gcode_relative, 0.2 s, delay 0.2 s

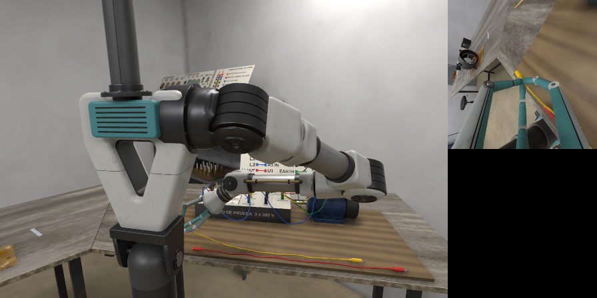R 353 90 984, -6 77 -63, 5 -63 -78, 0, tips 0 -3 200, 4 3 201, -5 3 201. Base. Camera -462 -307 1461, 94 26 -21, 26 -97 -3

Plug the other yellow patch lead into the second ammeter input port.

G91 G1 X8.4 Y-2.3 Z18.8 A-0.9 B-2.5 C2.8 S53.2
M100 (thumb) 0.0 6.8 -3.9
M100 (index) -7.5 -4.5 -6.1
M100 (middle) 8.2 -4.5 -6.1
